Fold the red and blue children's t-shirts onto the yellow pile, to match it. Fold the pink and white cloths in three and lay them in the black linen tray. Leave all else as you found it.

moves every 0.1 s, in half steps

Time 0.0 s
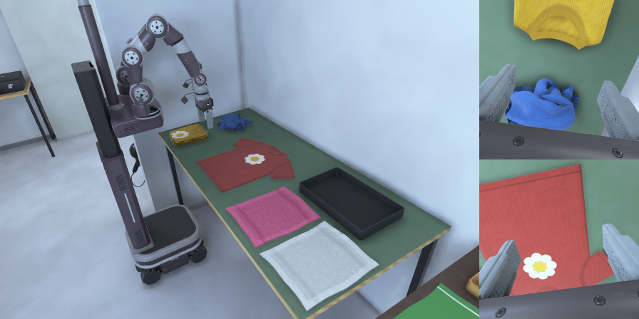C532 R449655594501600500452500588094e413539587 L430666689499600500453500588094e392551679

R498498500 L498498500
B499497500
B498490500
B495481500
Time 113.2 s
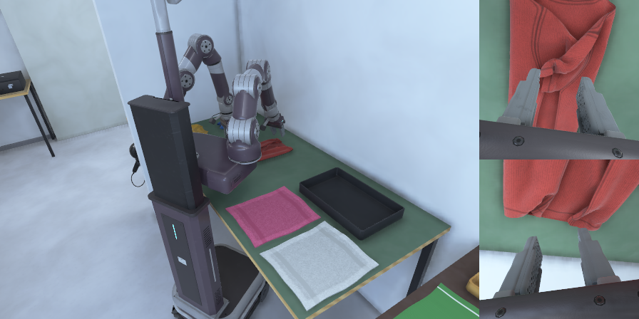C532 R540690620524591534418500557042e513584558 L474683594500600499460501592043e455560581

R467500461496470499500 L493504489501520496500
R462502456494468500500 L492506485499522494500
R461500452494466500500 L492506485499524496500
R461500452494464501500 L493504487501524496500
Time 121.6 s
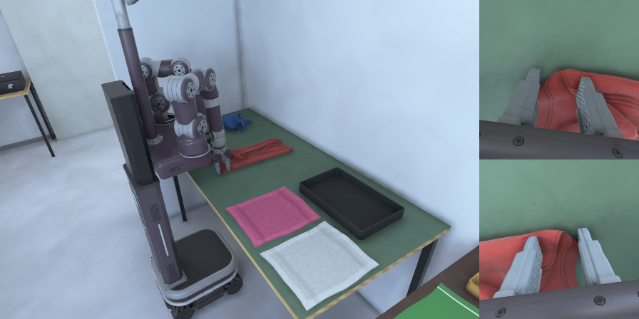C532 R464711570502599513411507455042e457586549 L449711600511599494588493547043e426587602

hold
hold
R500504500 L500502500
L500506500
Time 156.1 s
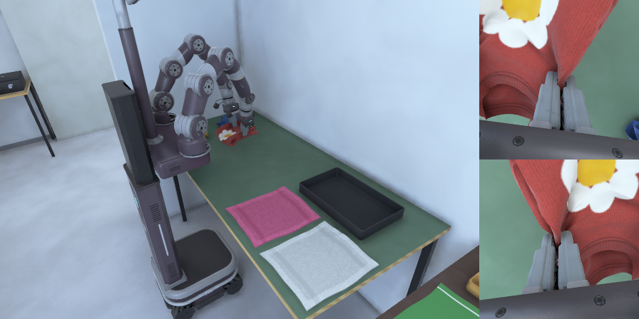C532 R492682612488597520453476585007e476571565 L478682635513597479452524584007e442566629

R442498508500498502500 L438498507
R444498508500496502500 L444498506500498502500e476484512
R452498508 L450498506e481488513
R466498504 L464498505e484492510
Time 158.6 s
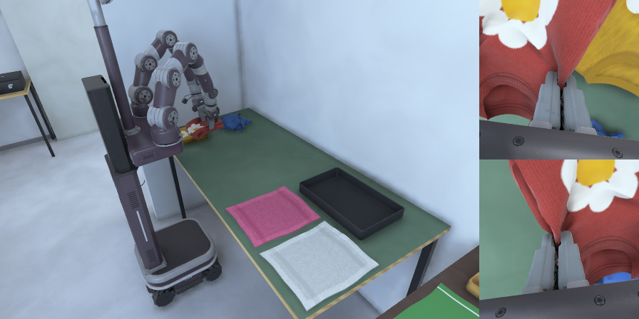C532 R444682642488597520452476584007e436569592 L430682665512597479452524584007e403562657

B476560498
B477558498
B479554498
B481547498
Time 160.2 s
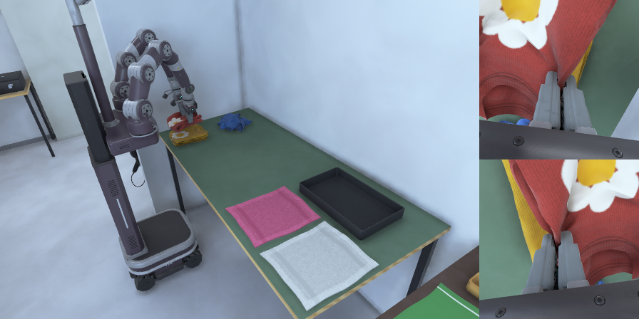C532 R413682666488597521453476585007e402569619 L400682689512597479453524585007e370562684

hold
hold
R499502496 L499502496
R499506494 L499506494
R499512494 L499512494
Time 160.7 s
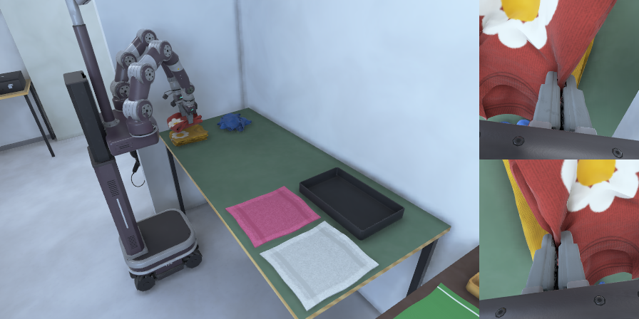C532 R413682665488597520453476585007e402569619 L400683689512597479453524585007e370563684

R500518492 L500518492
R501522489 L501522489
R501526489 L500526490
R500526492 L500526492
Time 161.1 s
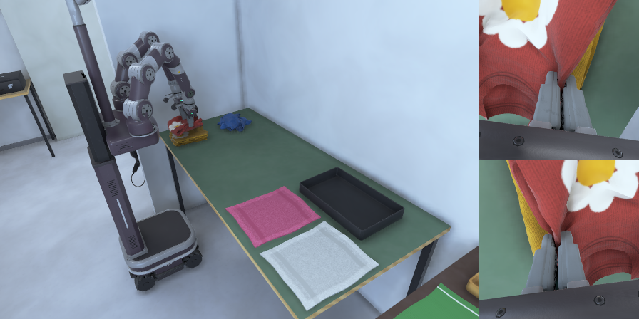C532 R414688664488597521453476585007e404572620 L400688687511597479453524585007e373567685

R500528494 L500526494
R501528496 L499528496
R499528496 L500528498
R500528498 L502528500
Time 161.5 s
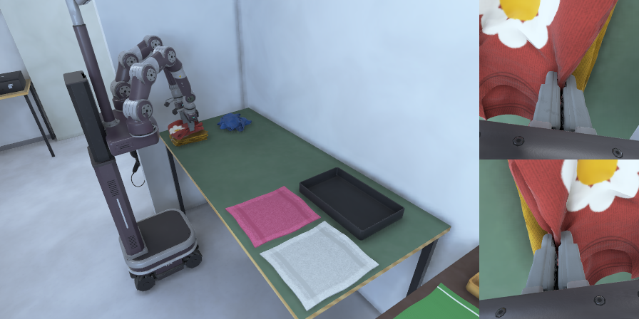C532 R414694663488597520453476585007e405577623 L400695687511597479453524585007e376572687

R502526500 L502526500
R504524501 L502524500
R502522501 L502520500
R502514500 L502516500
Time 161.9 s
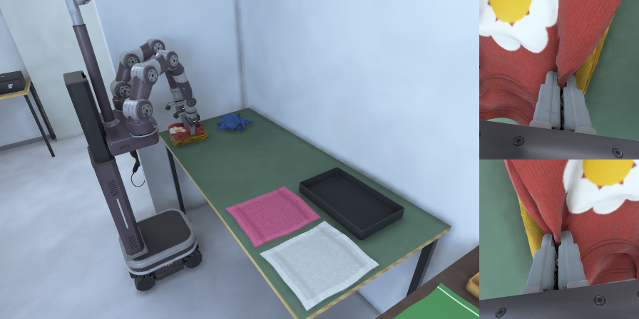C532 R415700664488597521453476585007e407582625 L401700687512597479453524585007e378577688

R500510498 L502512500
hold
hold
R500506498
L500508498
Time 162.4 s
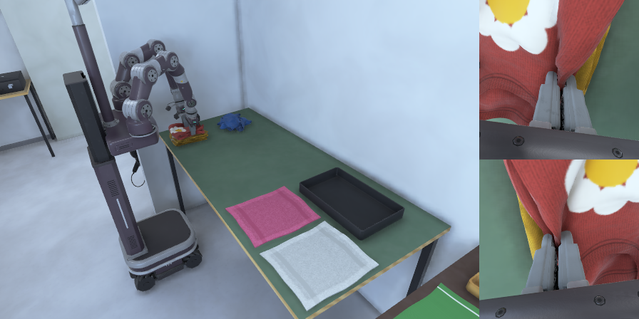C532 R415700664488597521453476585007e407583625 L401700687512597479453524585007e379578689

hold
hold
R502506493498500500540 L497508505500500500540
R505504486498500500540 L492506510500500500540
R506504484500500500540 L491506513500500502540
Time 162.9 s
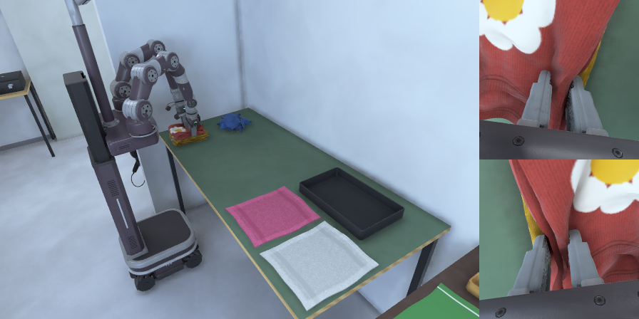C532 R416701663488597521453476585039e408583624 L400701689512597478453525585036e378578690

R506502484500500500513 L493500512502500501515
R506500482 L492496510502500500500
R506498482 L492496508
L493498506
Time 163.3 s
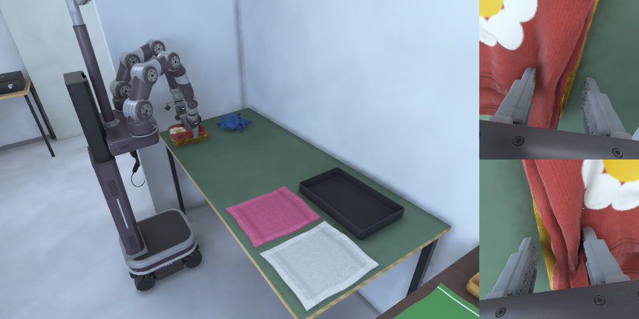C532 R417701660488597521453476585052e409582622 L399701691512597479453524585051e377578692

hold
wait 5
L500500498
hold
hold
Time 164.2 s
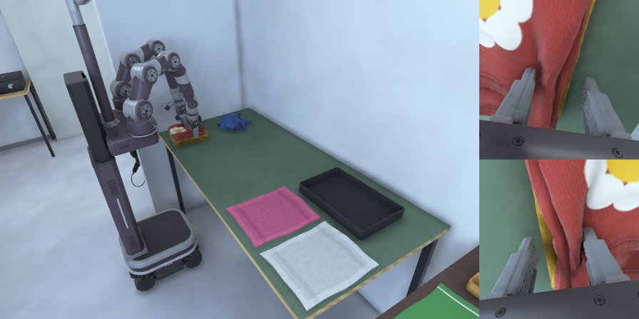C532 R417701660488597521453476585052e409582622 L399701692512597479453524585051e377578692

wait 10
R499494496 L500494500
R500488494 L498488500
R502480491 L495480503
R504472491 L494474508
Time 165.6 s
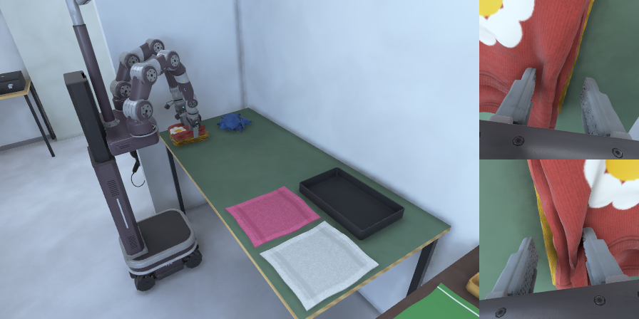C532 R418699659488597521453476585052e408580621 L398699692512597479453524585051e376576692

R503466489497500497500 L493466506505500503500
R503464487493500496500 L494462501507500504500
R502462485488500493500 L494460500512500505500
R500462484485500491500 L491462498515498509500
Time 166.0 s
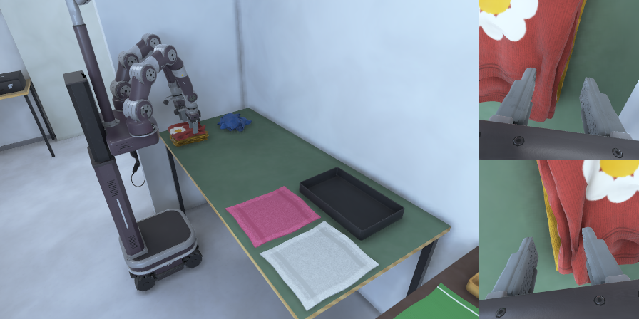C532 R419691656491598516452482586052e407573619 L397691694509598484452518586051e373569688

R495462481483498492500 L489462497517498508500
R493462481483498492500 L484462496517500508500
R491466482485500491500 L484466494515500509500
R492470484488500493500 L486470493512500507500
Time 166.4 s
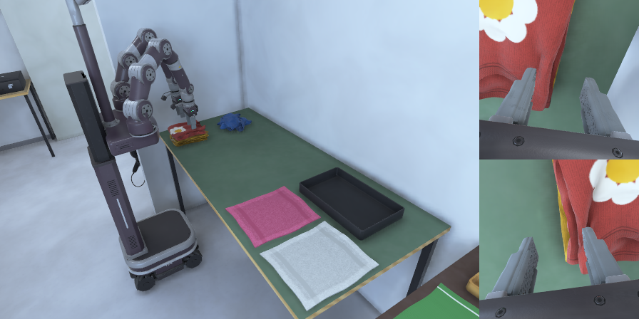C532 R417683653498600505451495587052e402566618 L394683693503600496451505587051e371561681

R493478489492500494500 L488478495508500506500
R494488493495500497500 L493488496505500505500
R497494497 L495494497
L498498499
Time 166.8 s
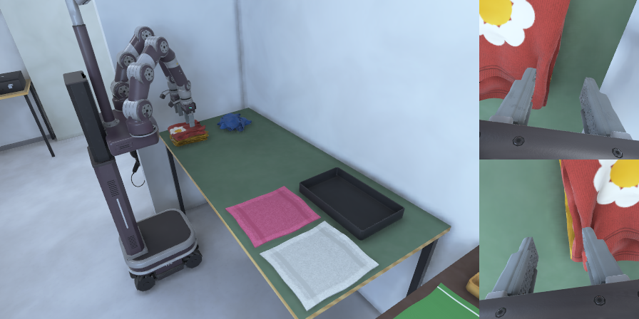C532 R416680651500600500451500587052e399564617 L393680693500600501451499587051e370558678

hold
hold
R498500500500500500460 L501498496498500499460
R498500507502500501460 L505500495495500497460
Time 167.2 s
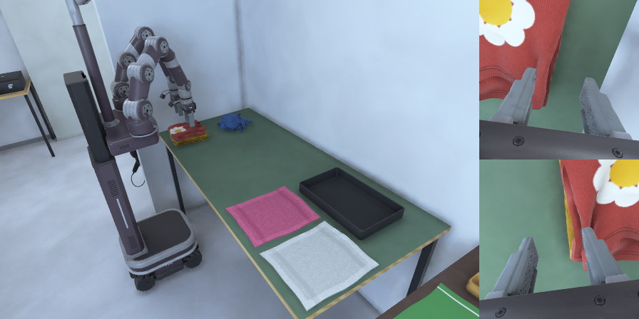C532 R416680651500600500451500587051e399564617 L393680692500600500451500587047e370558678

R496502517507500504460 L510502491493500498460
R496506524510500506480 L516504488491500496484
R497508528512500505500 L519506485488500493500
R498508532514500507500 L521508484487500491500
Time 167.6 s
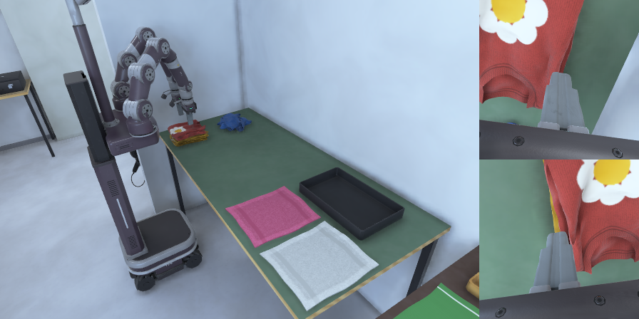C532 R416681657496600507451493587000e401566619 L396682690503600493451508587000e371560680

R497510530515500509500 L519508487487500491500
R497512528515500509500 L517510485486500493500
R496512524514500507500 L517510485485500491500
R496512524514500507500 L517512487485500491500
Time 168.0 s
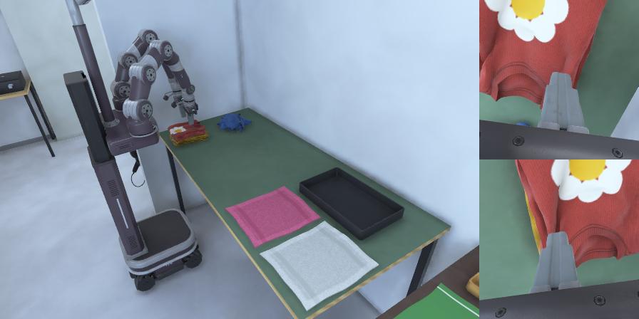C532 R415684663491598517452481585000e403569620 L400684687509598482452520585000e372563683

R497514519515500509500 L514512490485500491500
R498514517515500509500 L512514491485500491500
R497514513515500509500 L508514492487500491500
R498516509514500507500 L506514492488500493500
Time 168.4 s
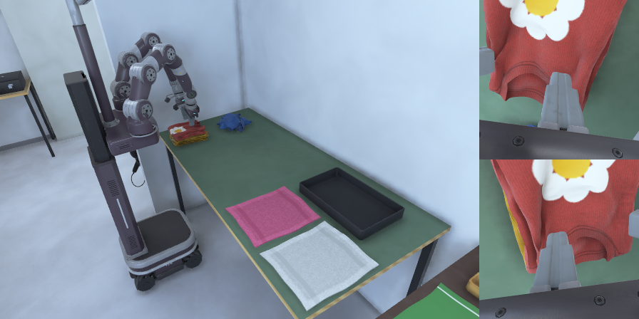C532 R415688667484595527453469583000e406574620 L403688686515595472454532583000e374568687

R501518506512500505500 L505516495490500494500
R500520502507500502500 L503520497493498496500
R500522500 L502524500
R500526500 L500526500
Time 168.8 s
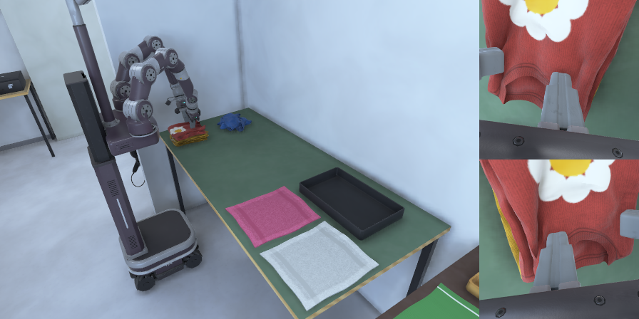C532 R415692669482593532454464581000e407579621 L404692685518592467454538580000e375573690

R500524498 L500524498
R500520494 L500520500504500501500e514514507
R507514486490500494500 L492514510512500505500
R513512476481500490500 L486510520519500510500
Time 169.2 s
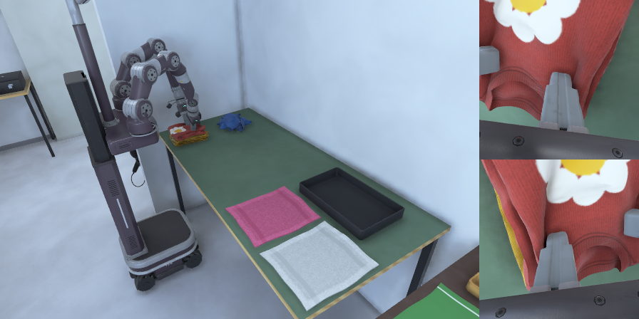C532 R416697668483594529454467582000e409582623 L404697687517594470453534582000e378576692

R512510474479500489500 L485510524521500511500
R512510474478500487500 L487510522522500513500
R511510479480500486500 L491510515521500511500
R508510483483500490500 L494508510519500510500
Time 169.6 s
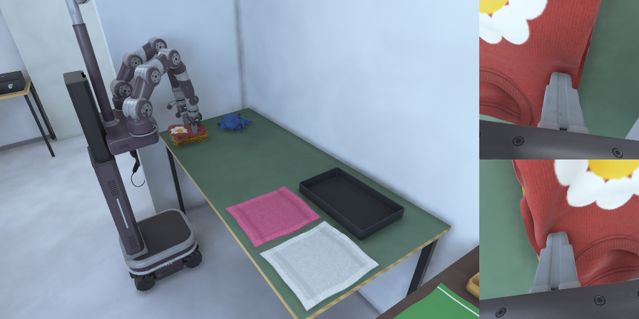C532 R419700663492599514451484586000e408581628 L401700691508599485451517586000e381576689

R503508487488500493500 L495506505514500507500
R501506489493502496500 L498504500
R502506491495500497500 L500502498504500501500
R500506492 L500500498502500501500
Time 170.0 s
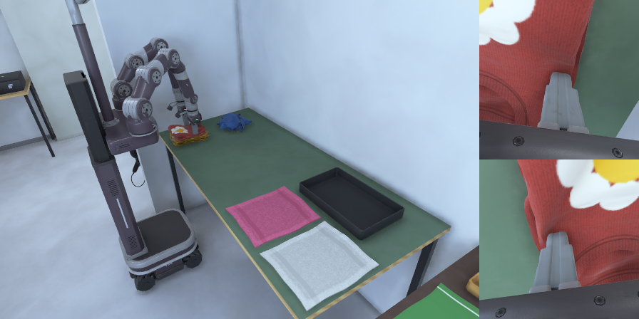C532 R419700662496600508451491587000e408581630 L401701693505600492451510587000e384576688

hold
hold
hold
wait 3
R500500492498502500540 L498494499500500500540
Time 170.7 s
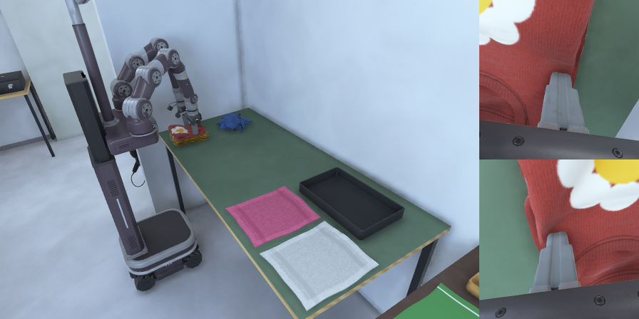C532 R419700662496600508451491587000e407581630 L401701693505600492451509587000e384576688

R500490492498502500540 L498486499500500500540
R499476494500500500540e491488482 L497474497500500500540e483480488
R499462496500498500530e488476478 L499462496500500500520e485488489
R497458497 L497456497e477468483
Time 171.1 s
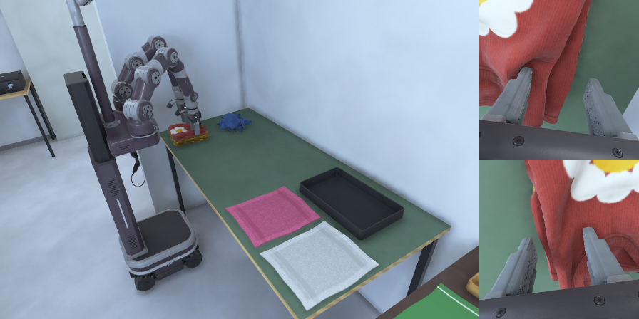C532 R420696661496600507451492587060e406578627 L401696692505600492451509587060e381571686

R500462498500496500500 L498458499e480470485
R505476497498490500500e498490490 L502468500502500501500e489478488
R512484497496486499500e503494497 L508474500503500503500e495484487
R519488495497482497500e502498500 L512478499503500503500e497488488
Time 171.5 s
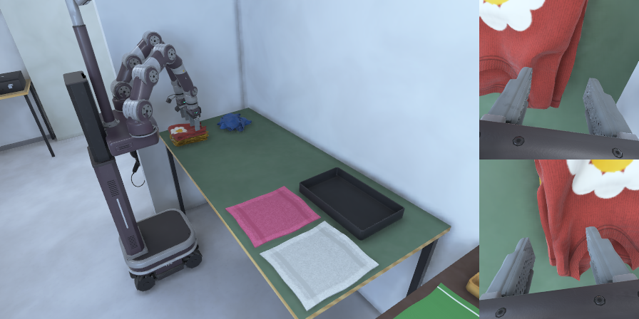C532 R421690661496600506445493583060e405574624 L401688693504600493451508587060e377566683

R527490491497482497500 L515478502504500501500
R535490491498482499500 L519478503504500501500
R543490489498482499500 L526480504503500503500
R550492487498482499500 L530484505503500503500
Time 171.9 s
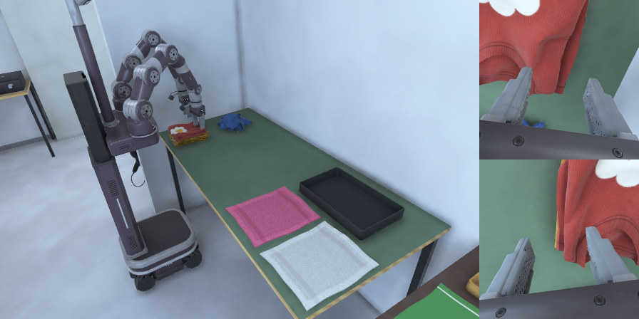C532 R428688659497600503434496575060e409574623 L406684694502600496451505587060e377564680

R557494488497482497500 L534486506504500501500
R563496486497482497500 L538488505504500501500
R566494485497482497500 L538490505502500501500
R564496486497484497500 L539492507502500501500
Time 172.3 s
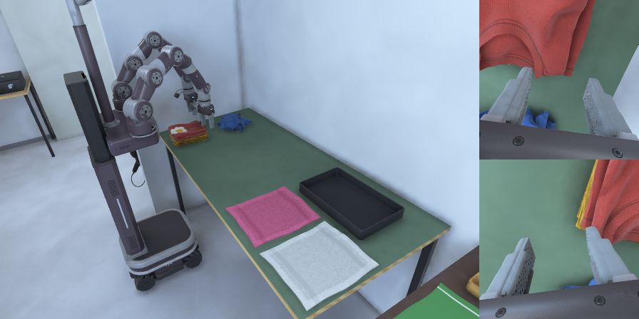C532 R442687657498600501424498565060e415576621 L414681695501600498451502587060e380565679

R557498488497486497500 L534494506502500501500
R541500492498490499500 L525496502
R525498494500494498500 L515498500502500500500
R511498495 L506498500
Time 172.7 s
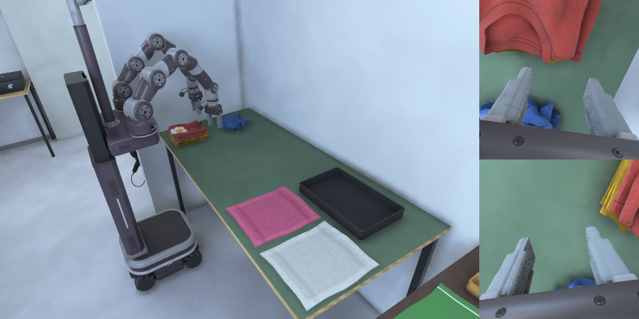C532 R452687655499600499419500559060e420579620 L420681696499600500451500587060e383567679

hold
hold
hold
R498494500 L500494500
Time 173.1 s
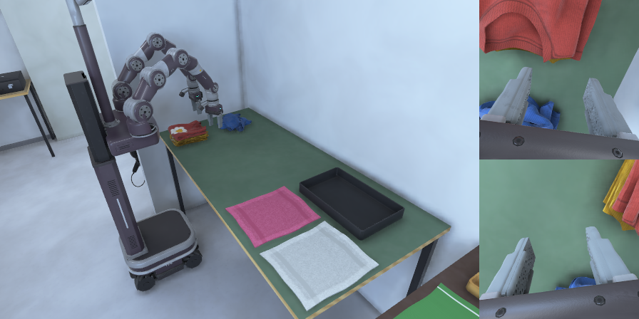C532 R452687655500600499419500559060e420579619 L421681697500600500451500587060e383567679

R498480500e502484501 L500482498e500486500
R500464498e503466503 L498466499e502468501
R499454496e505454503 L498452499e502454501
R497448497e502452501 L498446499e500452502
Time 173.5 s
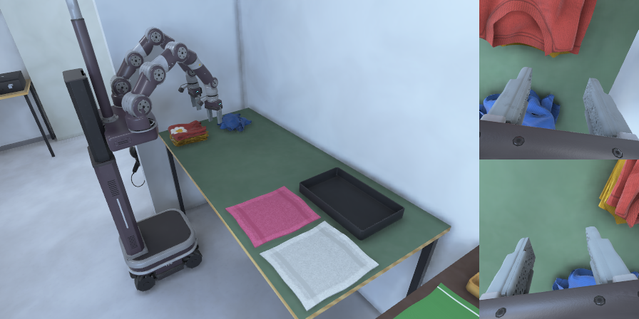C532 R453678655500600499419500559060e420572620 L421673697500600500451500587060e382561678

R498446499e500452498 L498446499e500452500
R498450499e500456500 L498452499e502456501
R500462498e505464503 L498464499e505464503
R500480498e505482503 L500480498e505480503
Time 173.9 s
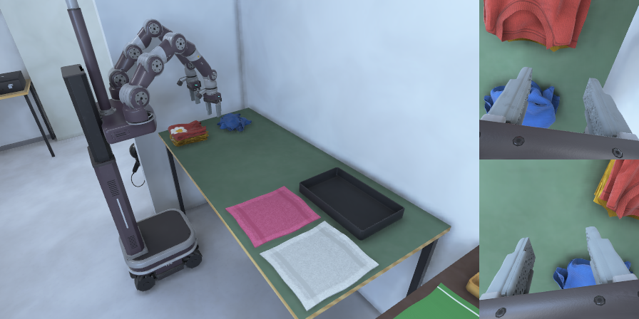C532 R453669655500600499419500559060e420562620 L421663697500600500451500587060e382551678

hold
hold
hold
hold
hold
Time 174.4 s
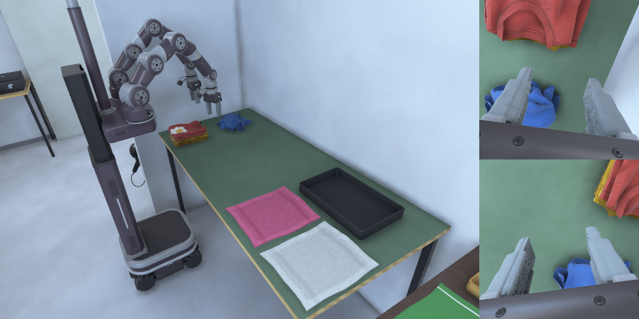C532 R453669655500600499419500559060e420561620 L421663697500600500451500587060e383550679

B504500500
B515500500
B529499499
B541499499
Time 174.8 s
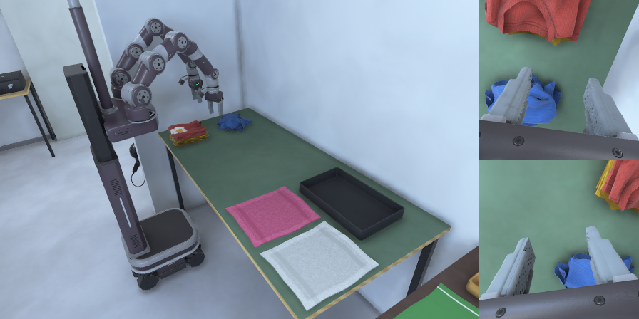C532 R457668657501600499419501559060e426562622 L425663699501600500451500587060e388550682

B547499499
B548499498
B544499498
B535500499
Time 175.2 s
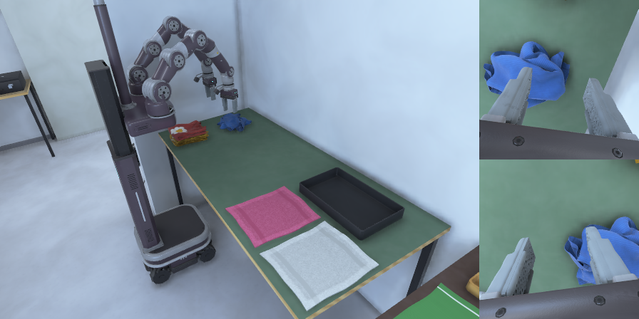C532 R477670667500600499419500559060e444561632 L446664709499600500451500587060e407550691

B523500500
hold
hold
hold
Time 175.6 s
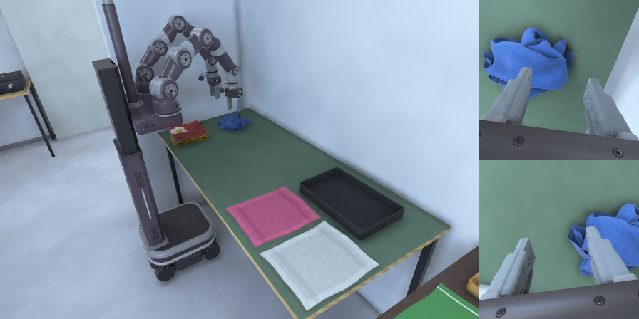C532 R481669669500600499419500559060e449561634 L450663711500600500451500587060e411549693

hold
hold
hold
hold
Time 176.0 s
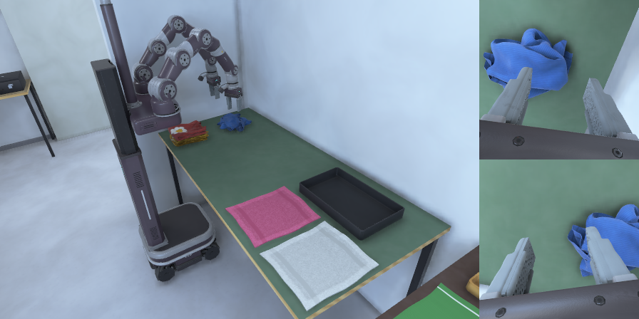C532 R482669670500600499419500559060e449561634 L450664711500600500451500587060e412550694

hold
R497498497500500500490 L497496497500500500534
R500500498502502501500 L500498498
R500504502505504503500 L501500498
